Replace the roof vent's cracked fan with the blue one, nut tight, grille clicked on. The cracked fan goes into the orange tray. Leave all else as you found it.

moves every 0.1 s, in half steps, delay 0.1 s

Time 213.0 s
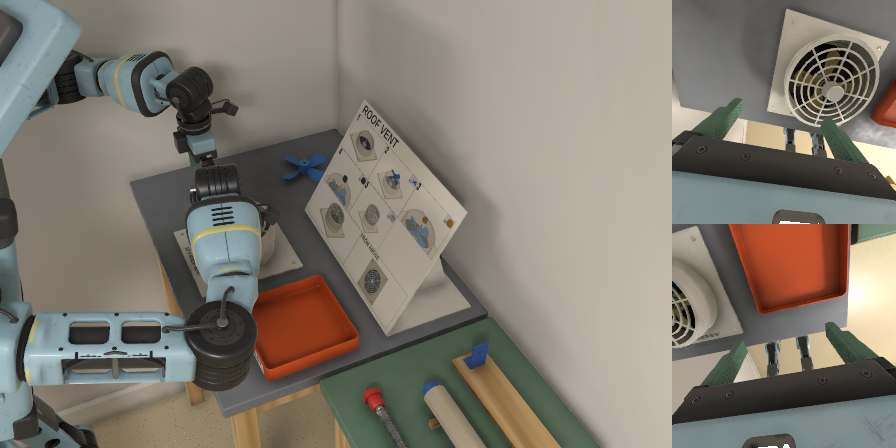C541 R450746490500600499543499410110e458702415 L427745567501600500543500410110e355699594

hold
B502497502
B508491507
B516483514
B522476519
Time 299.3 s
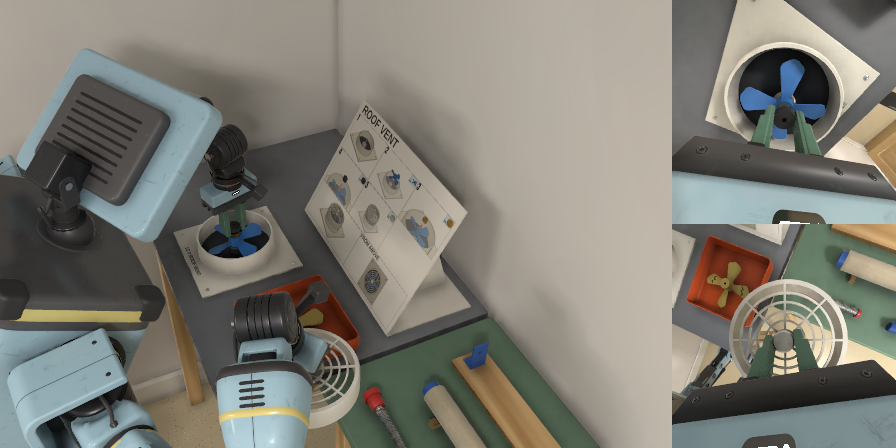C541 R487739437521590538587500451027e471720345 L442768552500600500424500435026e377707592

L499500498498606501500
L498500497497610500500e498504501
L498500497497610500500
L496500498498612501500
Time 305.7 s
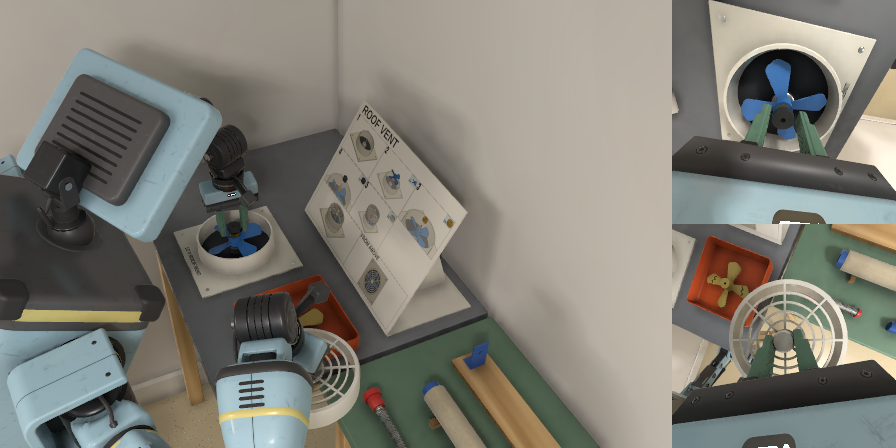C541 R487739437521590538587500451027e471720345 L442769552500600500412500453036e377708592

L500500500500472500500
hold
L500500500500500500479
hold
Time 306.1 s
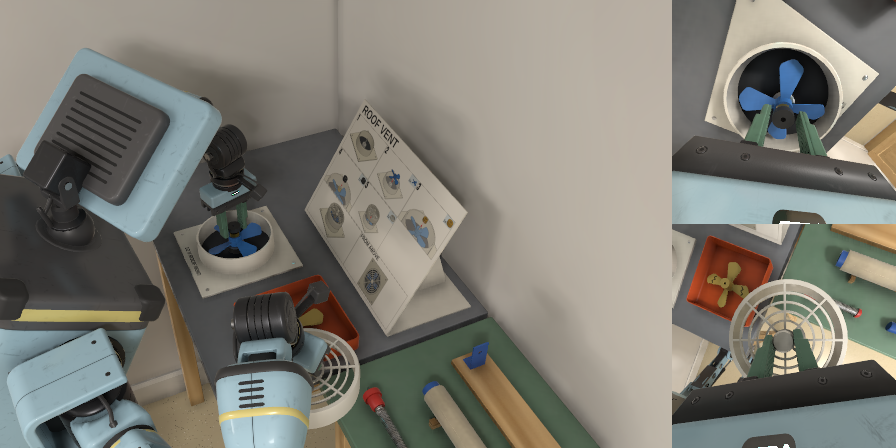C541 R487739437521590538587500451027e471719345 L442769552500600500424500435036e377707592

hold
hold
L499500498498504501500
L499500498498538501500
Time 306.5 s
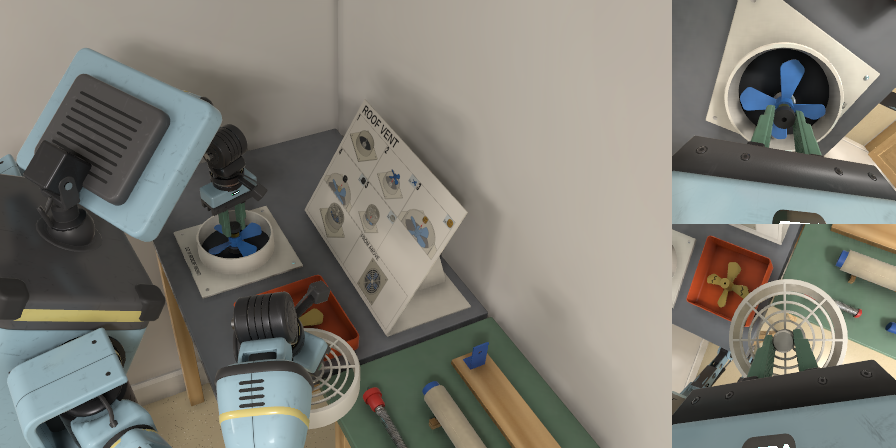C541 R487739437521590538587500451027e471719345 L443768552500600500424500435026e377707592

L499500498500582500500
L499500498498604501500
L497500500498610501500e498504501
L496500498498610501500
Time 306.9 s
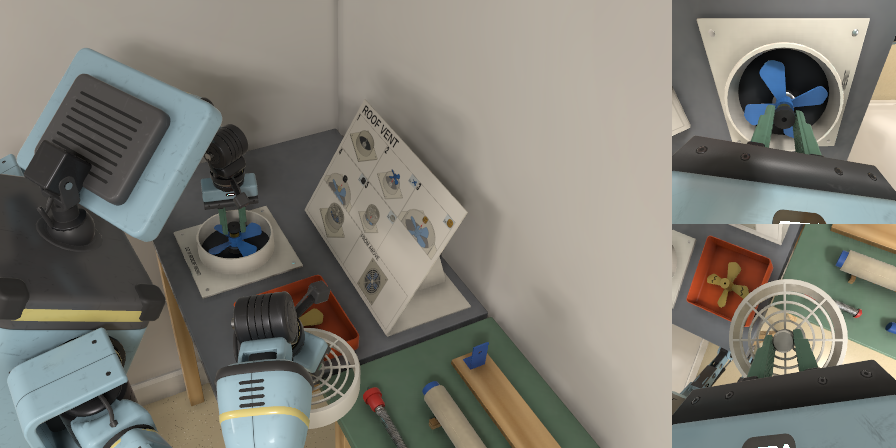C541 R487739437521590538587500451027e471719345 L443768552500600500402500480026e377709592

L496500498498612501500
L496500498497612500500
L496500498498610501500e500508503
L496500498498610501500
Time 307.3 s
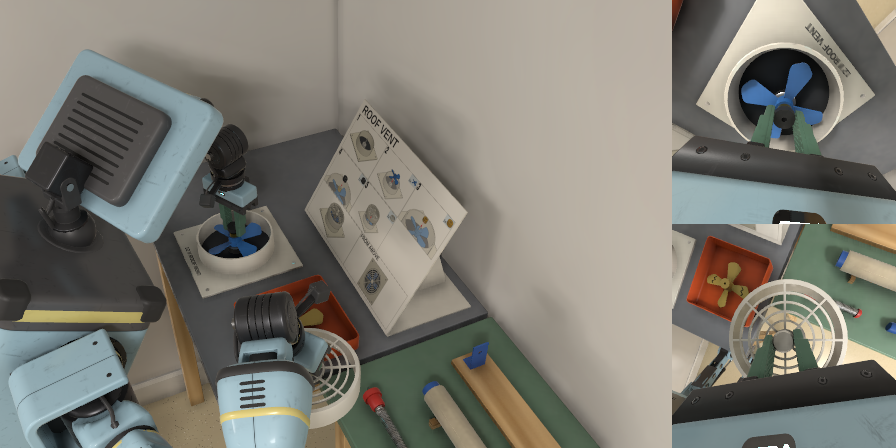C541 R487739437521590538587500451027e471720345 L443769552500600500420500559026e377711592

Re496496498 L496500498497610500500e498504501
L494500499498610501500
L494500499498610501500
L494500499498610501500e494506502
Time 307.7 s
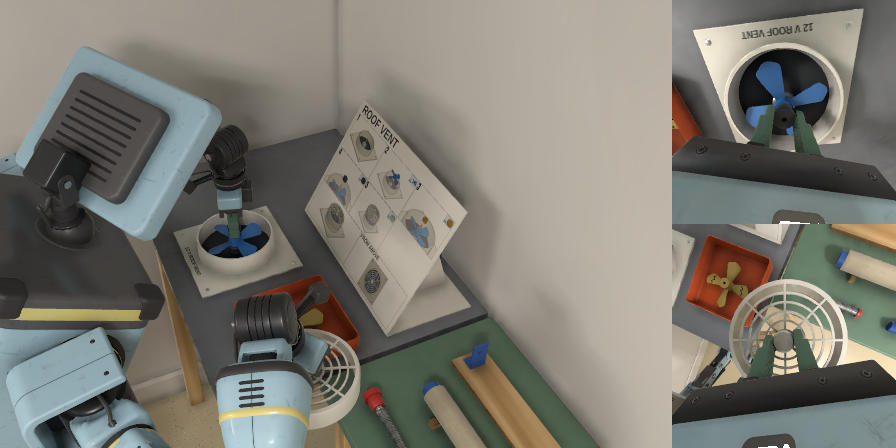C541 R487740437521590538587500451027e471719345 L443769552500600500490500599026e377712593

L494500499497612500500
L496500501498612501500
L496500501498610501500e498504501
L496500501498610501500
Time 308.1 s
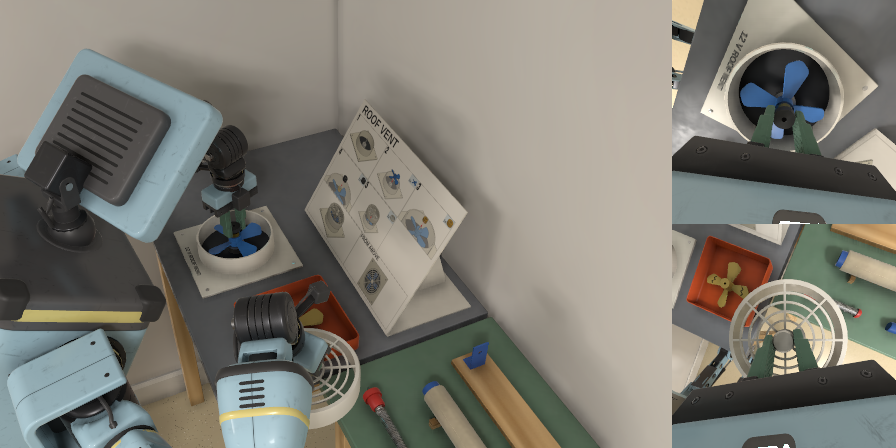C541 R487739437521590538587500451027e471719345 L443769552500600501575499566026e378714593

L496500501498610501500
L496500501498610501500e497506502
L497500502498610501500
L497500502498610501500
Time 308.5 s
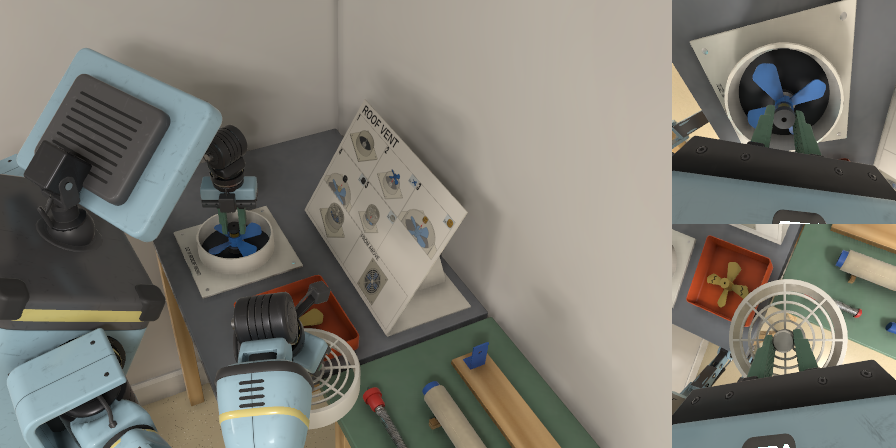C541 R487740437521590538587500451027e471719345 L443769552501600500599499489026e377715593

L497500502498610501500e498504501
L497500502500610500500
L498500501500610500500
L498498501500610500500e498500501
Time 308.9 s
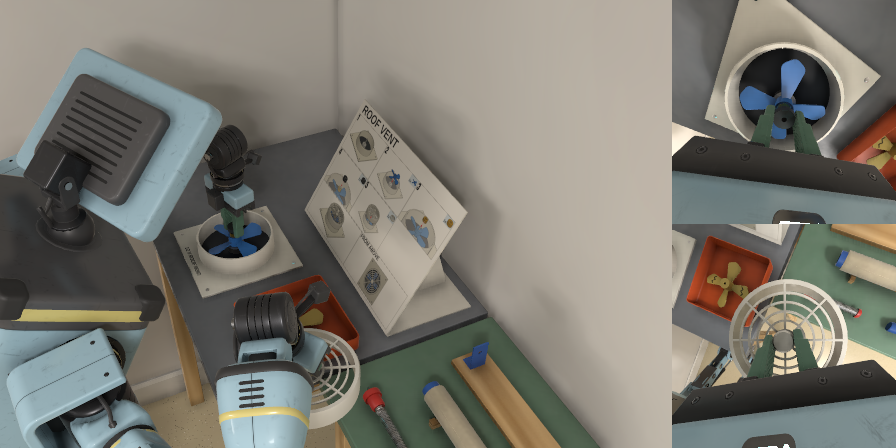C541 R487739437521590538587500451027e471719345 L442769552500600500559500419026e377716593

L498498501500608500500
L498498501500610500500
L498498501497606500500
L497498500497572500500
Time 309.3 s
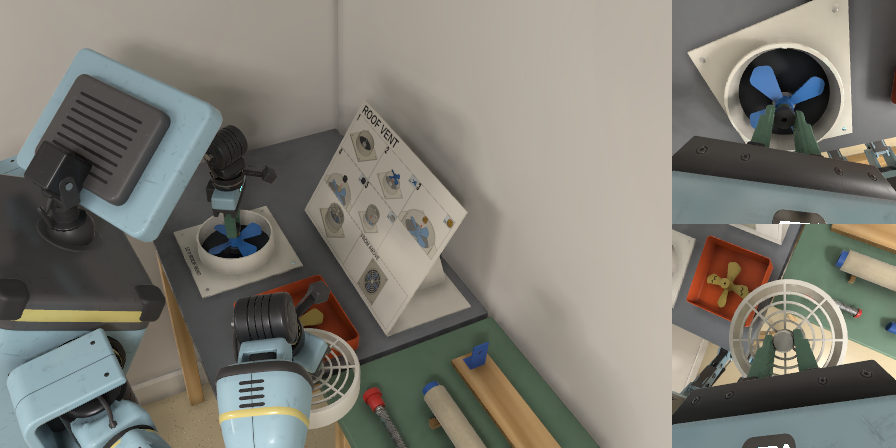C541 R487739437521590538587500451027e471719345 L442769552500600500479500402026e378717593

L499498498500528500500
hold
hold
L499498498500498500510
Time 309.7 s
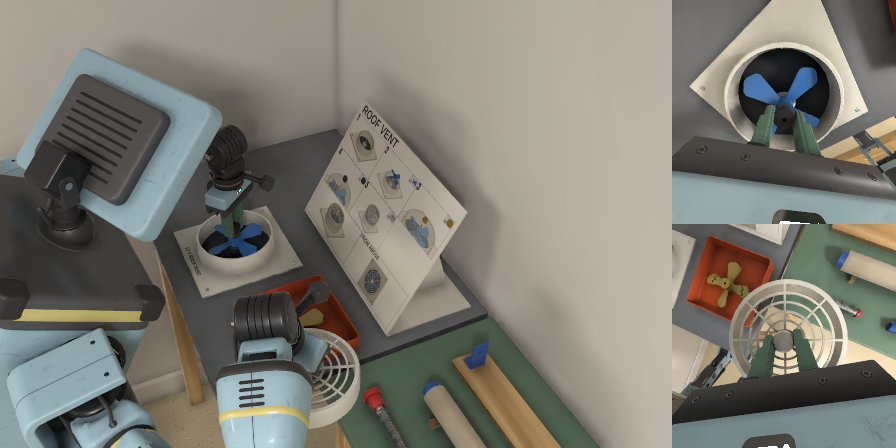C541 R487739437521590538587500451027e471719345 L442769552500600500458500409026e378718593

hold
hold
hold
L500500500500496500500
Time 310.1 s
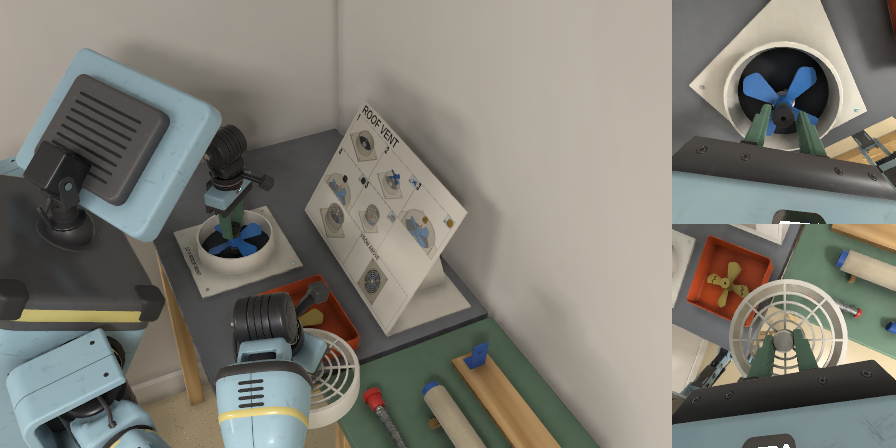C541 R487739437521590538587500451027e471719345 L442768552500600500458500409036e378718593

L500500500500462500500e502492499
L500500500500420500500
L500500500500396500500
L501500502501392502500e502492499
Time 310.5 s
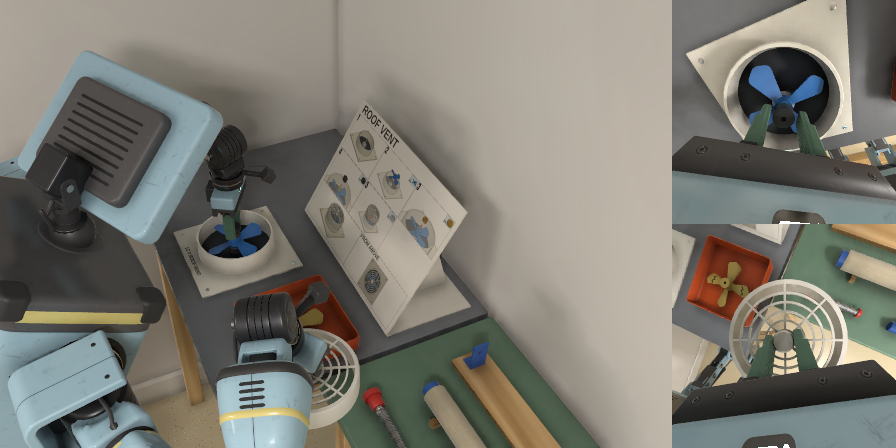C541 R486740437521590538587500451027e472720345 L442769552500600500488500401036e378718593

L498502501501390502500
L500500500500390500500
L500500500500392500500e496492501
L500500500501392502500
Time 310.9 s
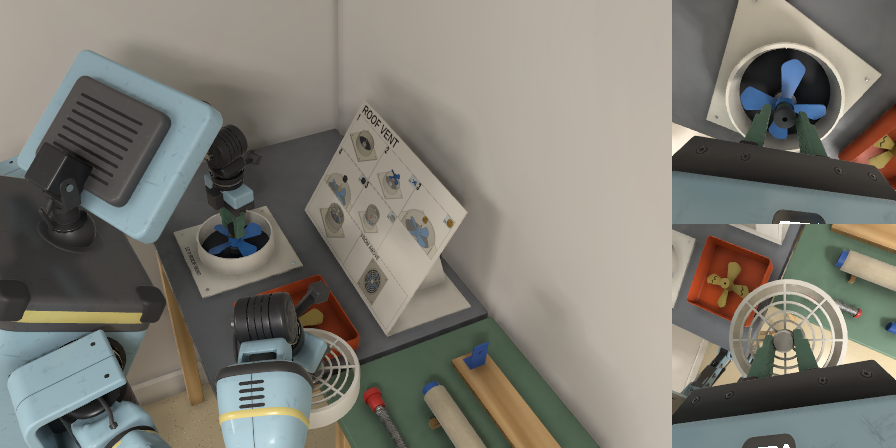C541 R487739437521590538587500451027e471720345 L442769552500600500573500432036e377717593

L500500500501390502500
L500502500500390500500
L500500500502392499500e498488501
L500500500503392500500
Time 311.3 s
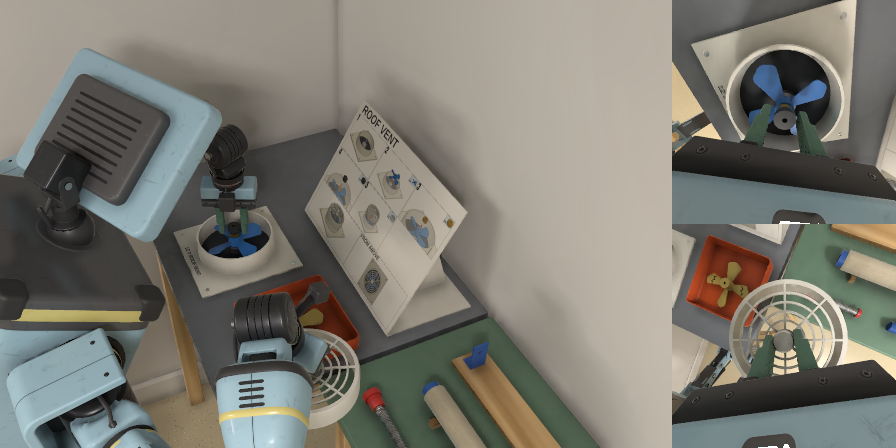C541 R487740437521590538587500451027e471719345 L442769552500600500600500509036e377715593

L500498500501392502500
L500500500500392500500
L498500501502390499500e499494498
L500500500500390500500
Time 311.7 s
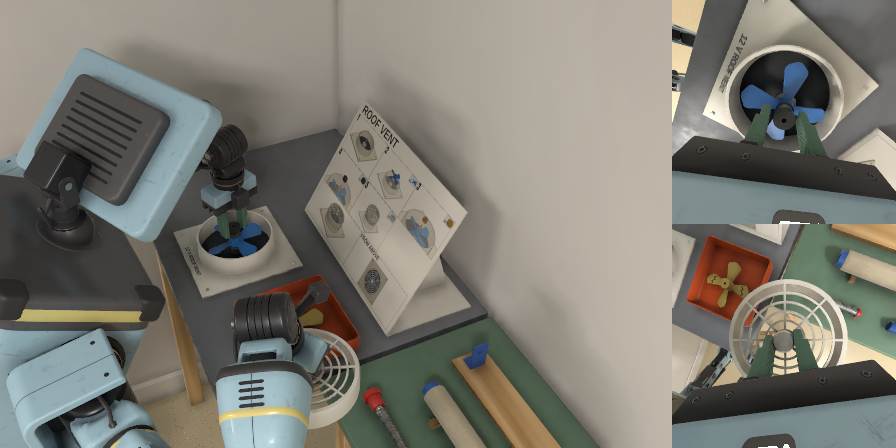C541 R487739437521590538587500451027e471719345 L442769552500600500561500579036e377714593

L500500500500390500500e499490498
L500500500501390502500
L500498500501392502500
L500500500501392502500e497488500
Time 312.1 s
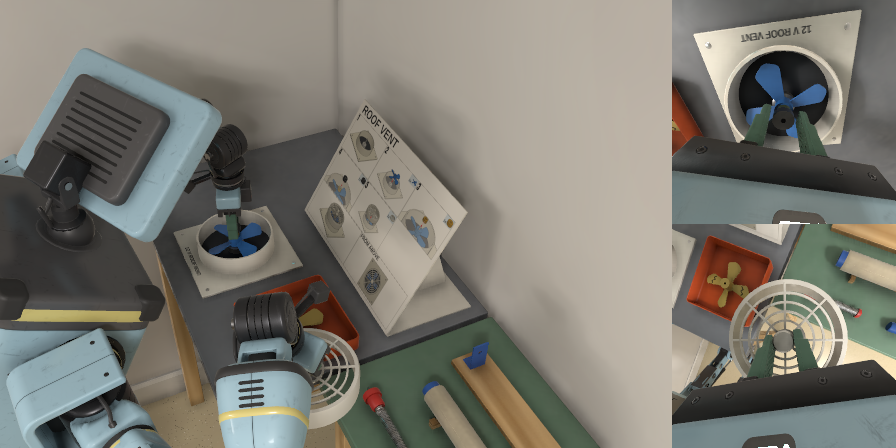C541 R487739437521590538587500451027e471719345 L442768552500600500481500598036e377712593

L500500500503390500500
L500500500502392499500
L499500498500392500500
L500500500501390502500e499488498
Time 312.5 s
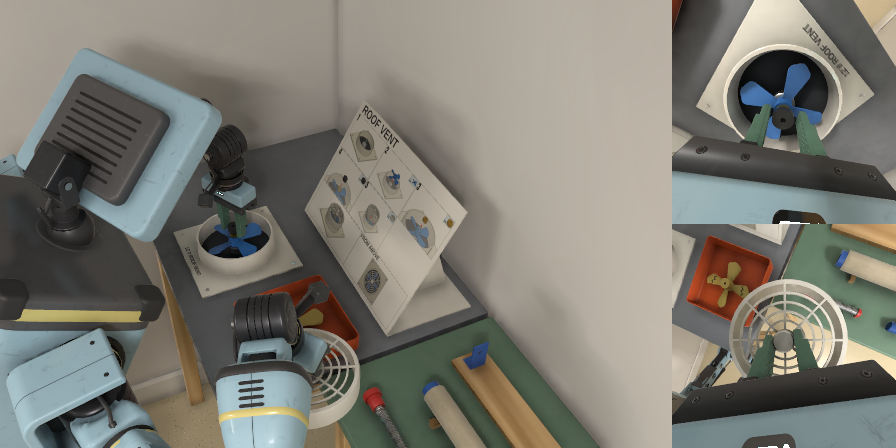C541 R487739437521590538587500451027e471719345 L442769552500600500421500561036e377710592

L500500500501390502500
L500500500500392500500
L500498500500392500500
L498500501501394502500e499486498
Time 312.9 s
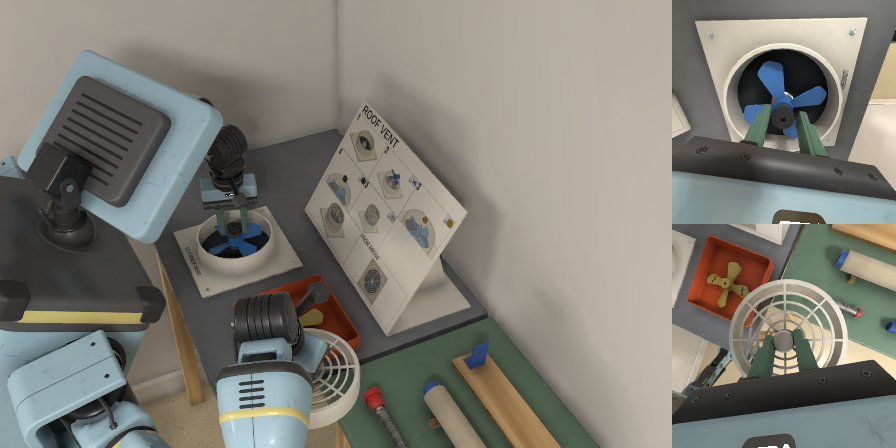C541 R487739437521590538587500451027e471720345 L442769552500600500402500482036e377709592

L500500500501428502500
L500500500500472500500
L500502500500496500500
L500500500500500500479
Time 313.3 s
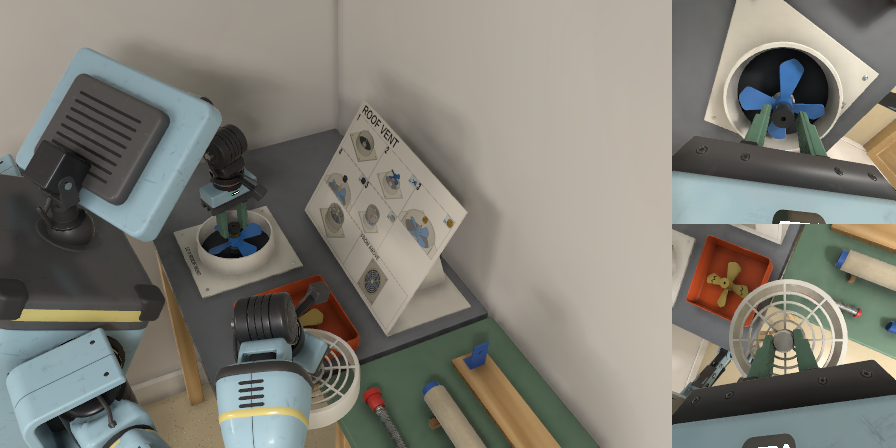C541 R487740437521590538587500451027e471719345 L442769552500600500425500434036e377707592

hold
hold
hold
L499500498500504500500
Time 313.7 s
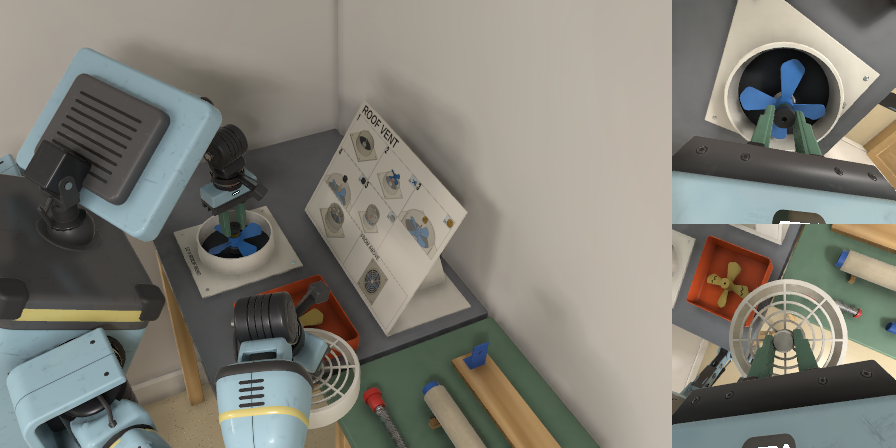C541 R487739437521590538587500451027e471719345 L442769552500600500425500434027e377707592

L499500498500538500500
L499500498500582500500
L499500498499604498500
L498500497497610500500e497506502
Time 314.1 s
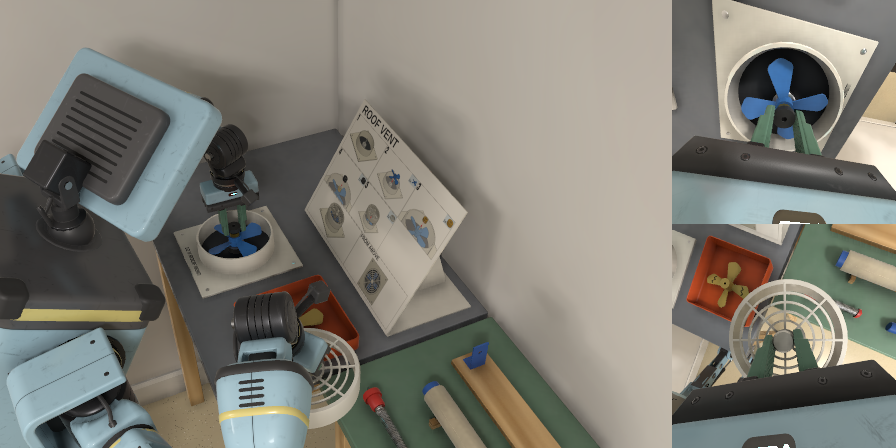C541 R487739437521590538587500451027e471719345 L443769552500600500405500469027e377708592

L498500497498612501500
L496500498500610500500
L496500498498610501500
L496500498498610501500e497504502
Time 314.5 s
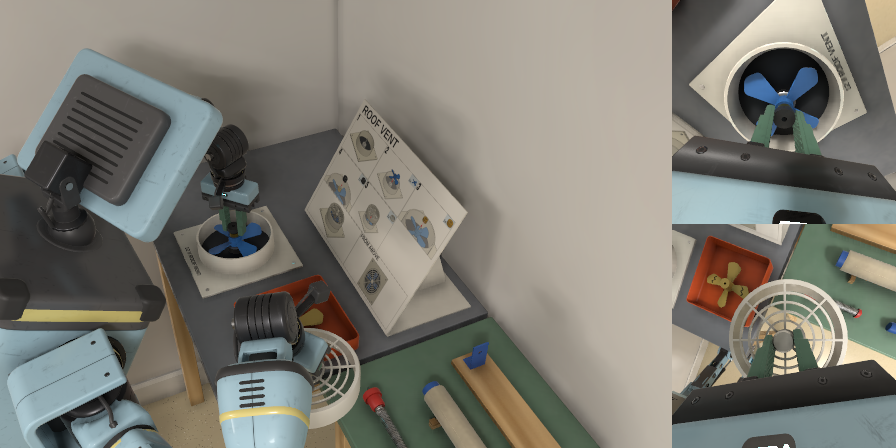C541 R487739437521590538587500451027e471719345 L443769552500600500408500540027e377710592

L496500498497610500500
L496500498497612500500
L494500499498612501500
L494500499498612501500e498504501
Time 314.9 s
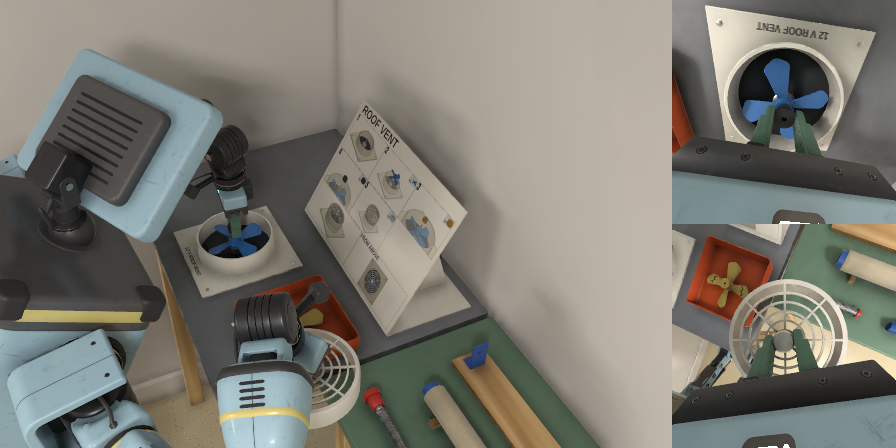C541 R487739437521590538587500451027e471719345 L443769552500600501468500595027e377712593

L494500499498610501500
L494500499498610501500
L493498501498610501500e498508501
L494498502497610502500
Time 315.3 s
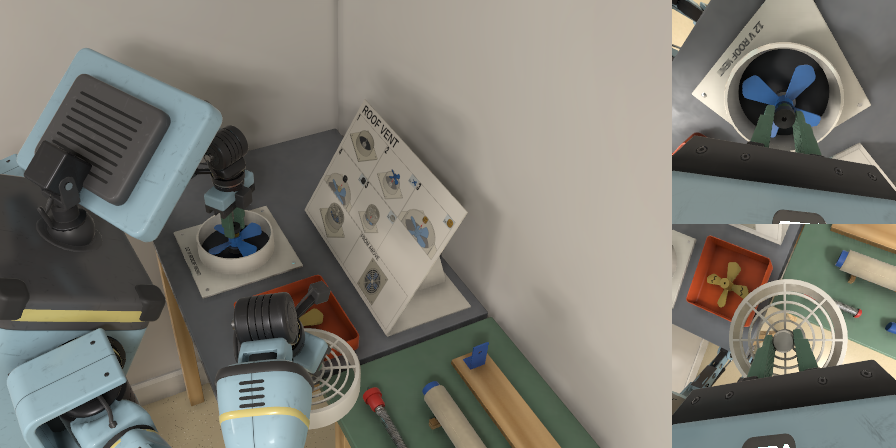C541 R487740437521590538587500451027e471719345 L443769552501600501558499581027e378713593

L494498502497612502500e497504502
L494498502498610501500
L496498501498610501500
L497498502498612501500e498504501
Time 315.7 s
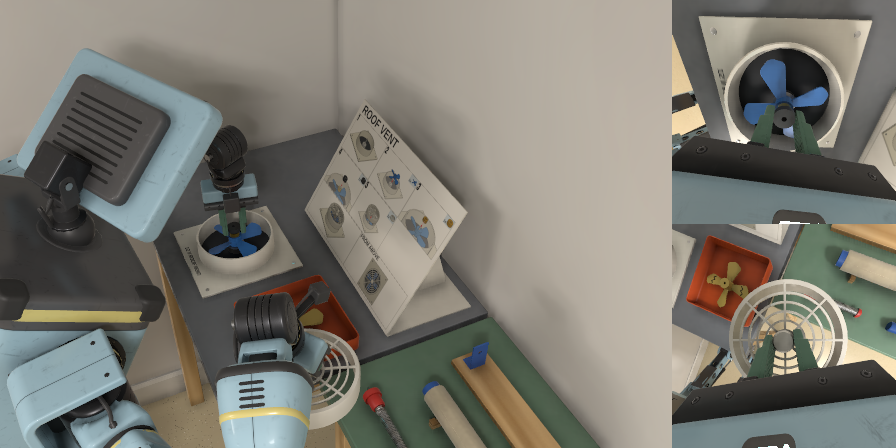C541 R487740437521590538587500451027e471719345 L443769551501600500598499522027e377715593

L497498502498610501500
L497498502500610500500
L497498502500610500500e500502500
L497498502500610500500
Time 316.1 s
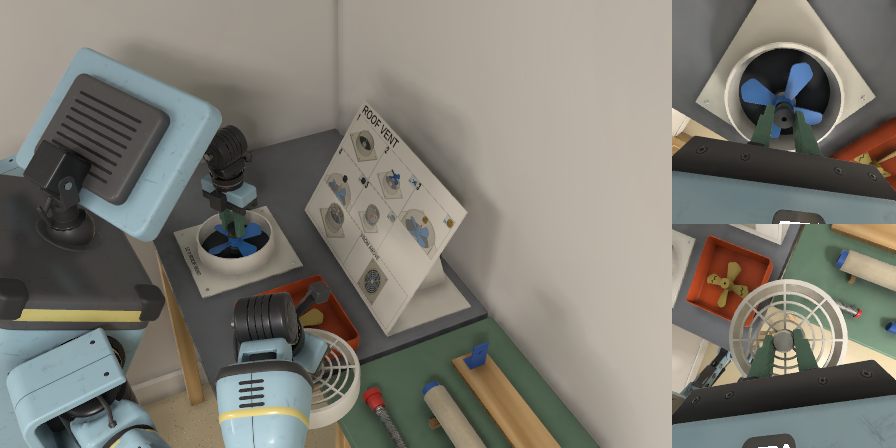C541 R487740437521590538587500451027e471719345 L442769552500600500575500434027e377716593

L498498501500610500500
L498498501500610500500
L498498501498612501500e498500501
L498498501497606500500
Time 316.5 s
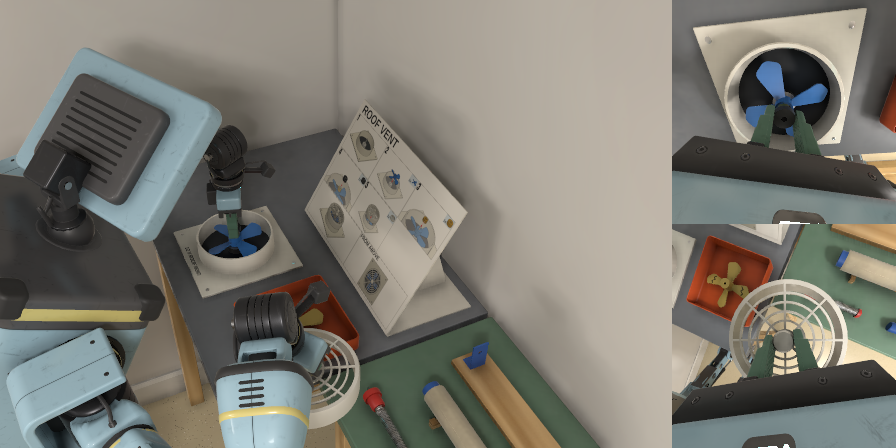C541 R487739437521590538587500451027e471719345 L442769552500600500501500400027e378718593

L500498500497572500500
hold
hold
L499498498500500500500
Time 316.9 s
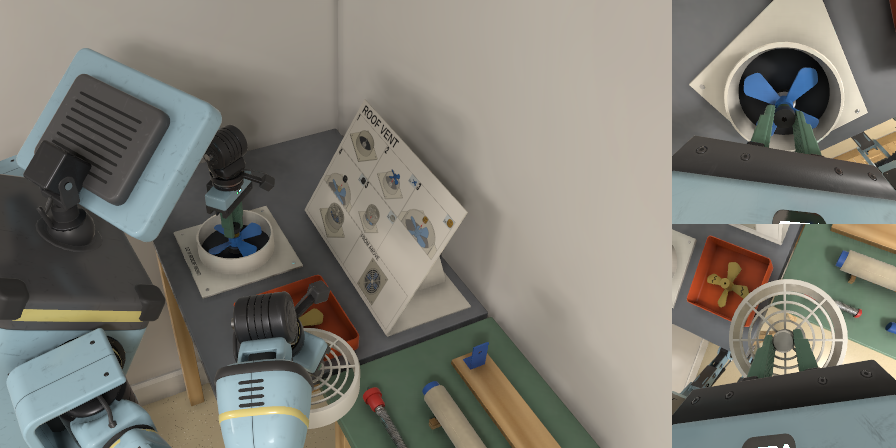C541 R487739437521590538587500451027e471719345 L442769552500600500460500409027e378718593

hold
L499498498498500501510
hold
L500498500500500500500
hold
L500502500500498500500
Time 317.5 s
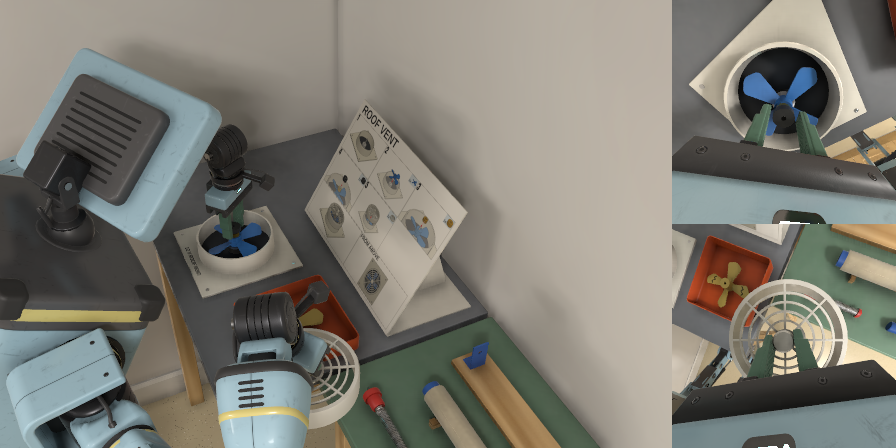C541 R487739437521590538587500451027e471719345 L442768552500600500459500409037e378718593

L500502500500462500500
L500500500500418500500e496492501
Re500500500 L500498500500398500500
L500500500501392502500
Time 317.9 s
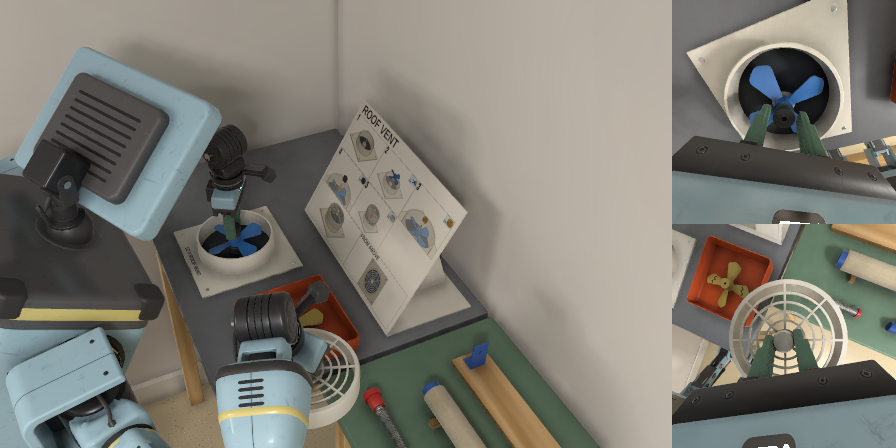C541 R487739437521590538587500451027e471719345 L442768552500600500499500400037e377717593

L498502501501390502500e502494499
L500498500502392499500
L500500500502392499500
L500500500500392500500e502496499
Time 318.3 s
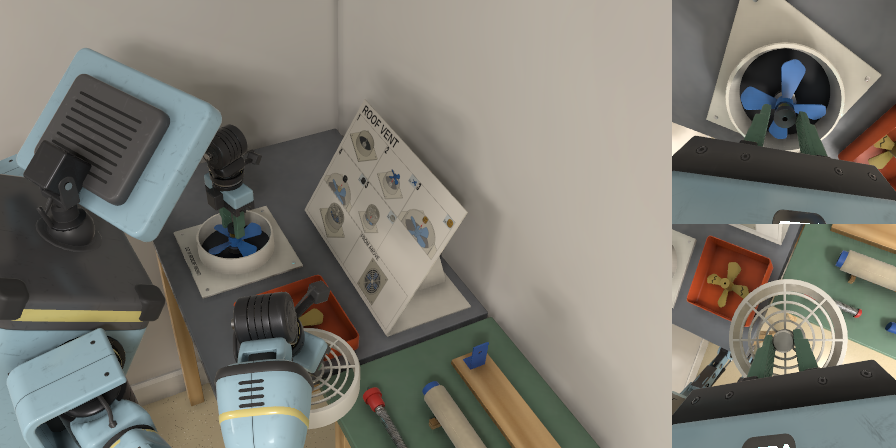C541 R487739437521590538587500451027e471719345 L442768552500600500566500425037e377716593

L500500500500392500500
L500500500501392502500e502492499
L500498500501390502500
L500500500500392500500
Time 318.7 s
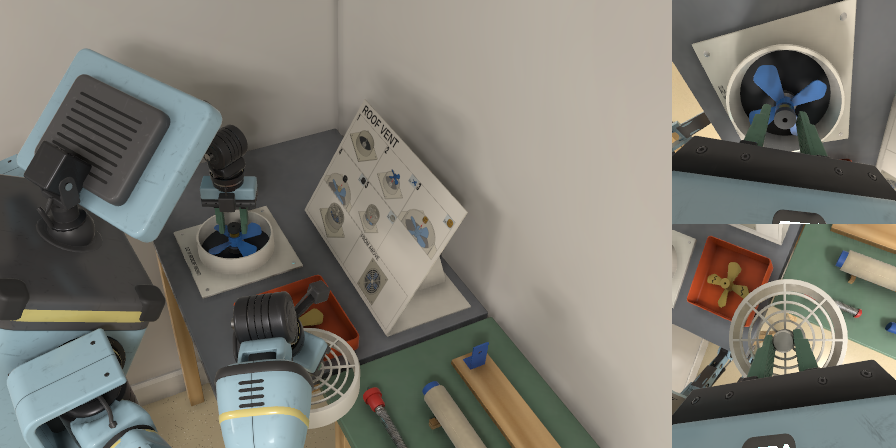C541 R487739437521590538587500451027e471719345 L442769552500600500600500498037e377715593

L500502500500392500500e498494501
L500500500500392500500
L500498500503390500500
L500500500503390500500e497490500
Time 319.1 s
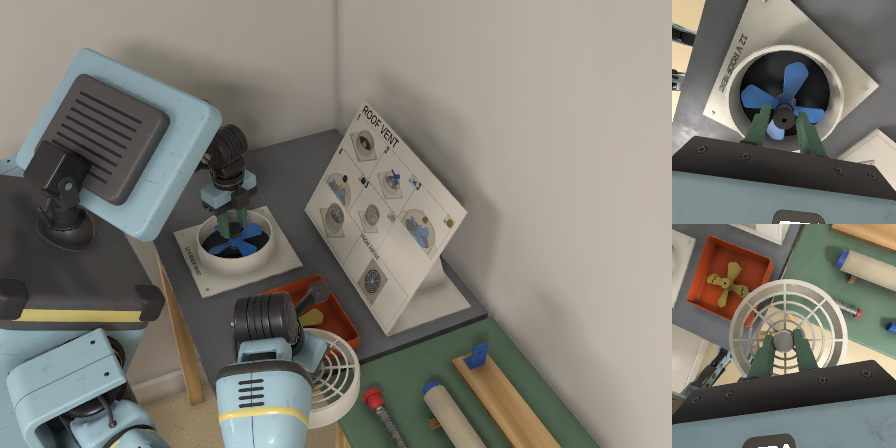C541 R487739437521590538587500451027e471719345 L442768552500600500560500580037e377714593

L500500500500392500500
L500500500500392500500
L500500500501392502500e497488500
L500500500501392502500
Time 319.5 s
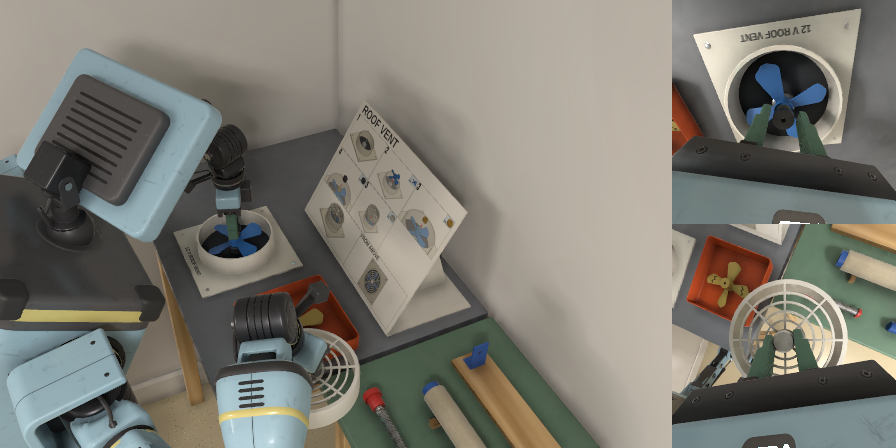C541 R487739437521590538587500451027e471719345 L442769552500600500482500598037e377713593

L500498500503392500500
L499500498503390500500
L499502498500390500500e500488497
L500500500500392500500
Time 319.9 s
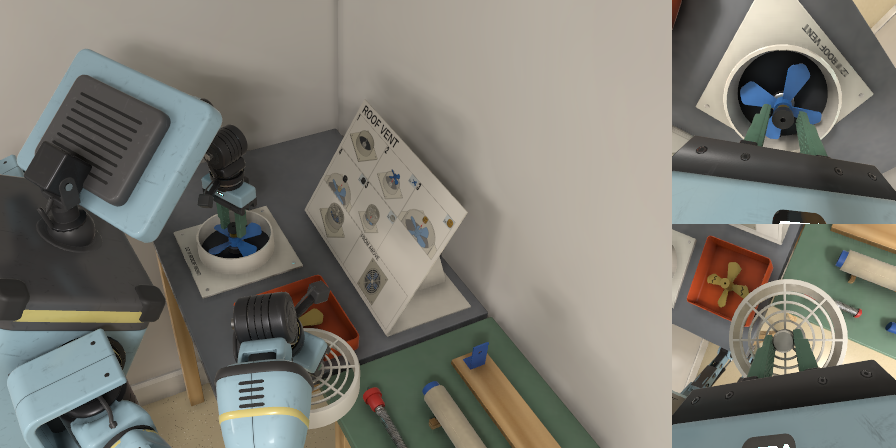C541 R487739437521590538587500451027e471720345 L442769552500600500415500552037e377711592

L500498503500392500500
L500500500500392500500
L500500500501392502500
L500500500501394502500e500486497
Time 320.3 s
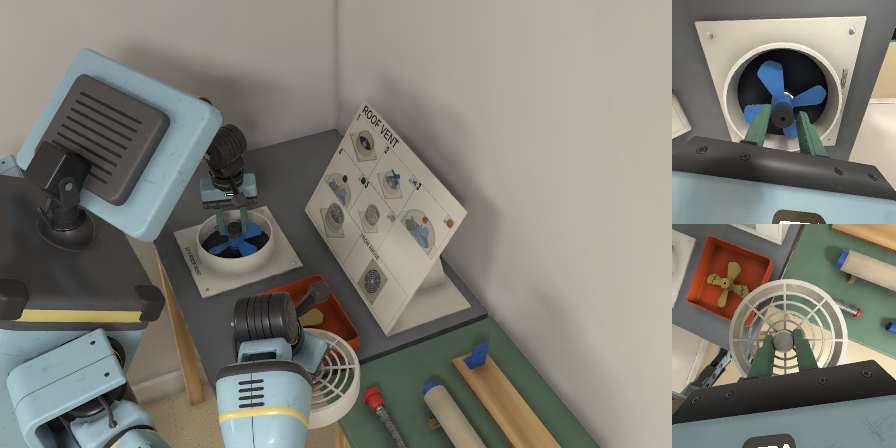C541 R487739437521590538587500451027e471719345 L442768552500600500402500483037e377709592

L500500500500428500500
L500500500500472500500
hold
L500500500500500500478
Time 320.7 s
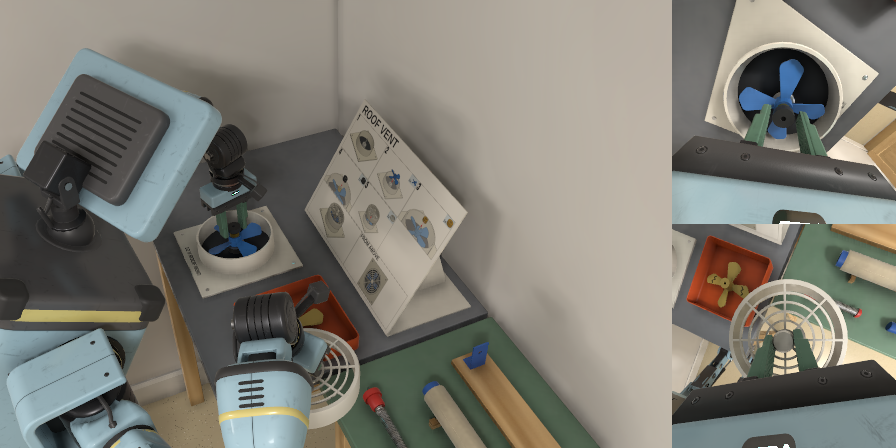C541 R487739437521590538587500451027e471719345 L442769552500600500424500435037e377707592

hold
hold
hold
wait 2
L499500498500548500500
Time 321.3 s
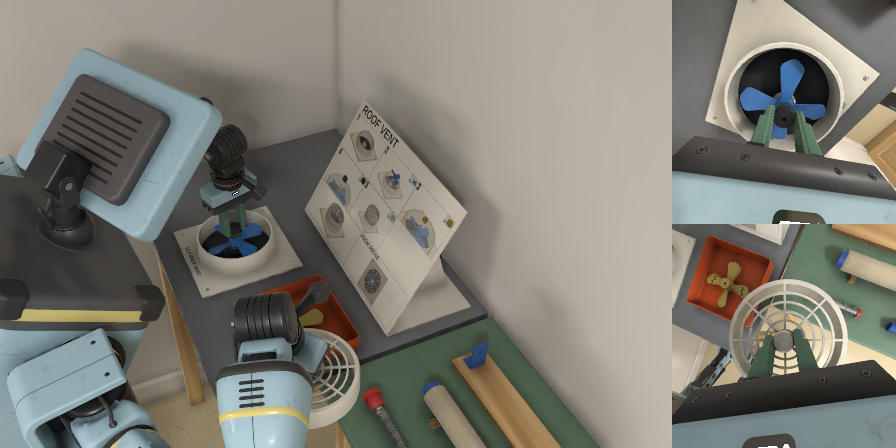C541 R487739437521590538587500451027e471719345 L443769552500600500424500435027e377707592

L499500498500594500500
L499500498500608500500
L496500498500610500500e497504502
L496500498498610501500
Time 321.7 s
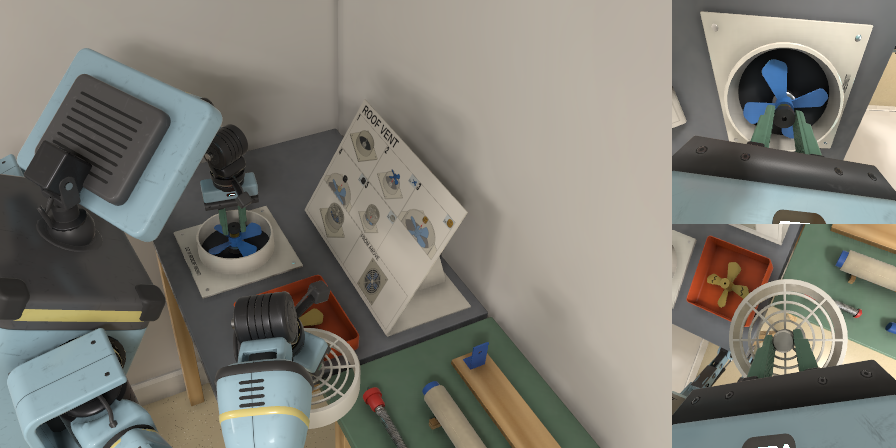C541 R487739437521590538587500451027e471719345 L443769552500600500401500484027e377709592

L496500498497610500500
L496500498497610500500
L496500498498610501500e498502501
L496500498498610501500
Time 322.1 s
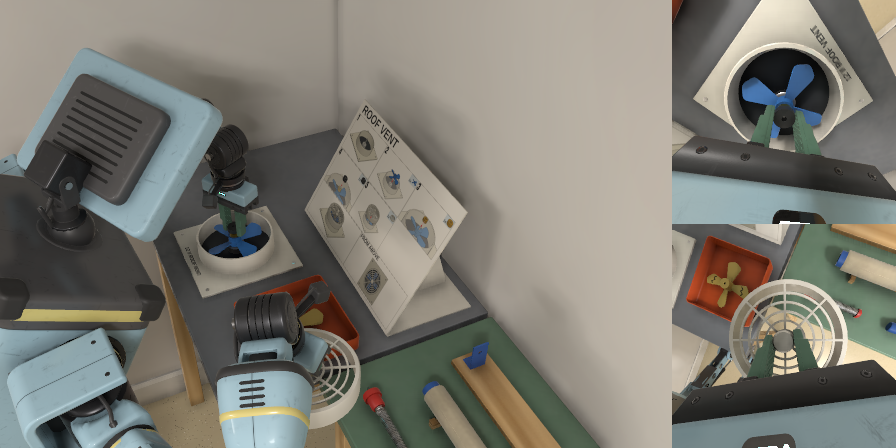C541 R487740437521590538587500451027e471719345 L443769552500600500422500563027e377711593

L494498499498610501500
L494498499497612500500
L494498499497612500500e498508501
L494498499498610501500
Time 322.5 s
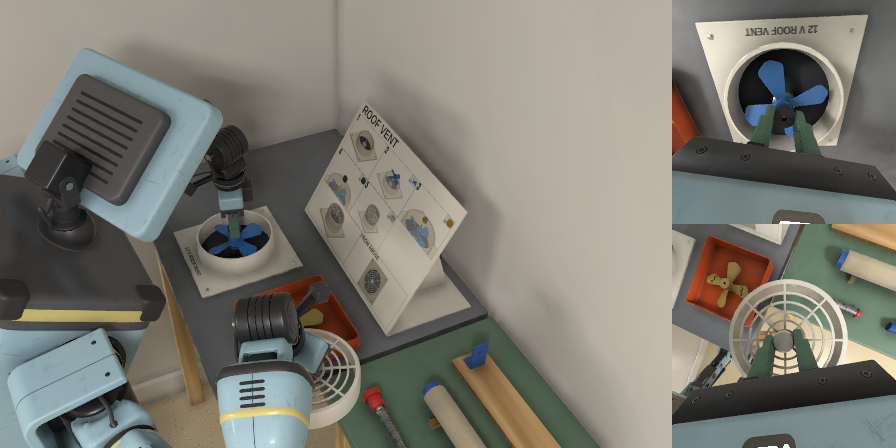C541 R487740437521590538587500451027e471719345 L443769552500600501484499599027e377713593

L494498499498610501500
L496498501498610501500e500504503
L494498502498610501500
L494498502498610501500
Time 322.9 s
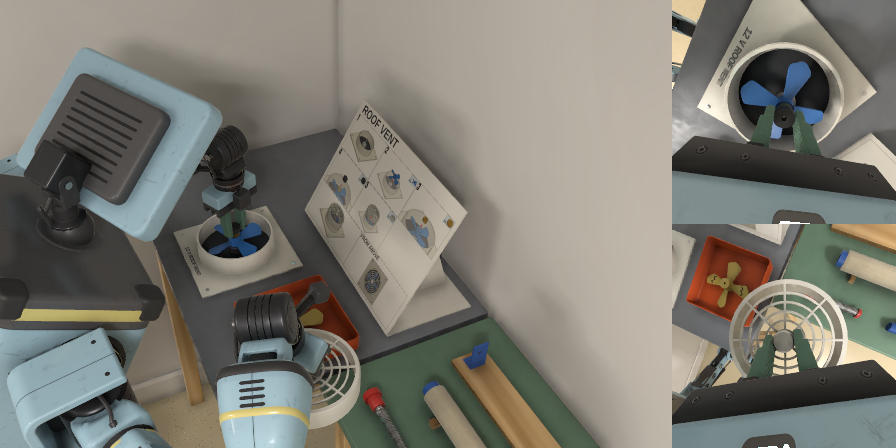C541 R487740437521590538587500451027e471719345 L443769552501600501562499578027e377714593

L496498501498610501500e498502501
L496498501498610501500
L497498502498610501500
L497498502498610501500e498504501
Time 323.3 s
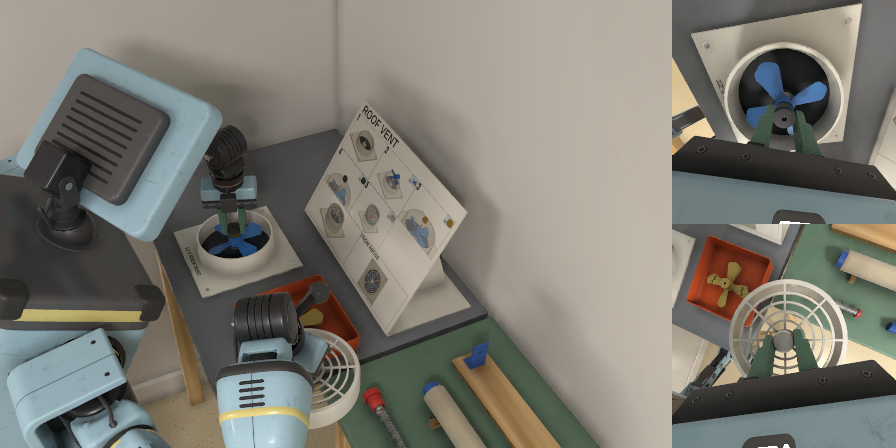C541 R487740437521590538587500451027e471719345 L443769552501600500600499496027e377715593

L497498502500610500500
L497498502500610500500
L498498501500610500500e498500501
L498498501500610500500
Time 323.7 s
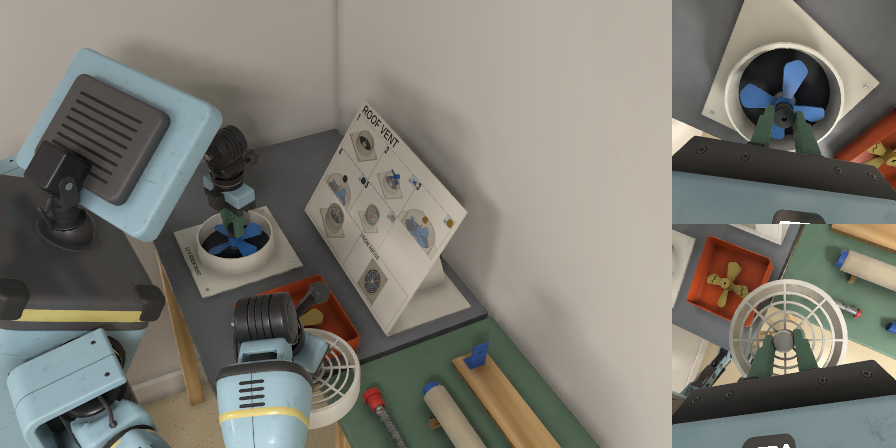C541 R487739437521590538587500451027e471719345 L442769552500600500564500423027e377717593

L498498501500606500500
L498498501500582500500
L500498500500552500500
L500500500500498500500
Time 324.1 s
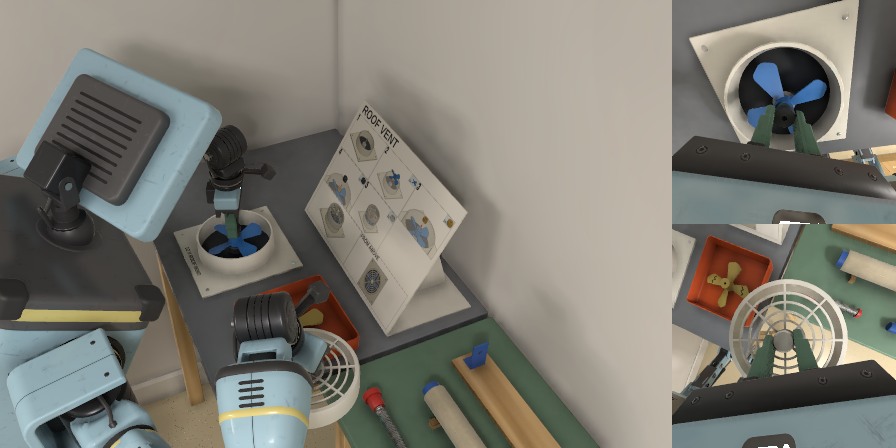C541 R487739437521590538587500451027e471719345 L442769552500600500502500400027e377718593

hold
hold
hold
hold
R492500519500498500500 L500500500500496500514
